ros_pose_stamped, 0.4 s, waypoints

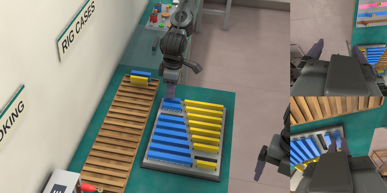R 104 -228 72, 0 0 -100, -96 -27 0, 18. L 449 209 228, 0 0 -100, 0 -100 0, 94. Base. Camera 1081 187 953, -67 -36 -65, -48 88 1
right_pose: {position: {x: 0.1038, y: -0.2277, z: 0.0716}, orientation: {x: -0.796, y: 0.605, z: -0.001, w: 0.002}}
right_gripper: {position: 0.0180}
left_pose: {position: {x: 0.4486, y: 0.2090, z: 0.2280}, orientation: {x: 1.000, y: 0.000, z: 0.000, w: 0.000}}
left_gripper: {position: 0.0940}
base: {forward: 0.0000, left: 0.0000, turn_left: 0.000}

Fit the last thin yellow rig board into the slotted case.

right_pose: {position: {x: 0.0547, y: -0.3781, z: 0.0780}, orientation: {x: -0.796, y: 0.606, z: -0.001, w: 0.001}}
left_pose: {position: {x: 0.4485, y: 0.2088, z: 0.2280}, orientation: {x: 1.000, y: 0.000, z: 0.000, w: 0.000}}
base: {forward: 0.0002, left: -0.0001, turn_left: 0.000}
